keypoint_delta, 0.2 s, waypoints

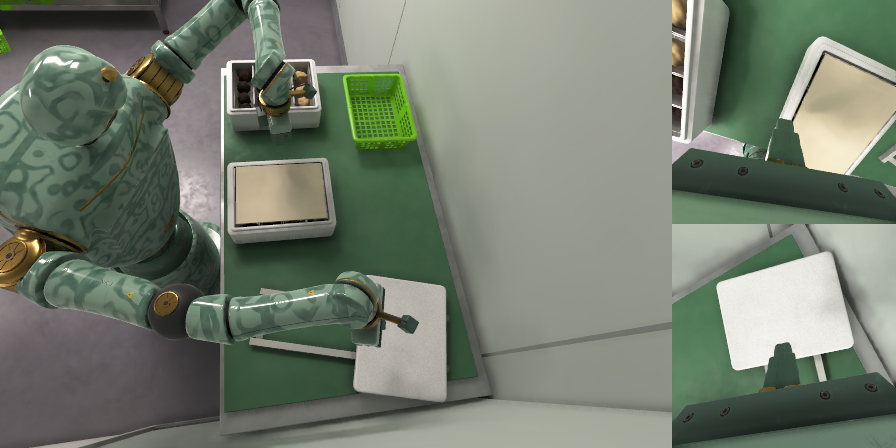R 163 769 118, 41 91 -4, -13 1 -99, 0. L -78 760 573, 1 100 -1, 26 -1 -97, 0. Base. Camera 921, 8 91 41, 100 -9 0

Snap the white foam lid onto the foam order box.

R500534499500500501500500501 L500500499502500497499500505 B500500500
